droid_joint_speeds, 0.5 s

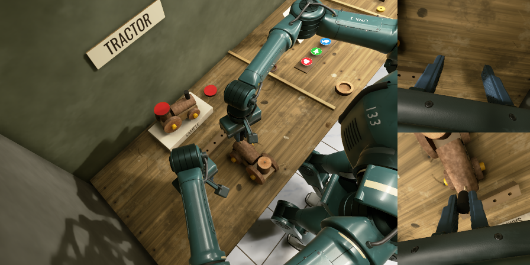R joints 95 -4 -93 83 -85 88 -66, 389 112 129, 0 0 -100, 45 89 -1, 17. L joints 109 69 -108 114 -84 87 -151, 403 319 138, 1 0 -100, 26 96 0, 58. Torso joints 347. Base. Camera 203 434 827, 38 -33 -86, -82 -55 -16

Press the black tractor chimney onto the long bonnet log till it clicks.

[-0.02, -0.03, -0.02, -0.03, -0.02, -0.02, 0.00, 1.00, 0.00, 0.00, 0.00, 0.00, 0.00, 0.00, 0.00, 0.47, 0.000, 0.000, 0.000, 0.000]
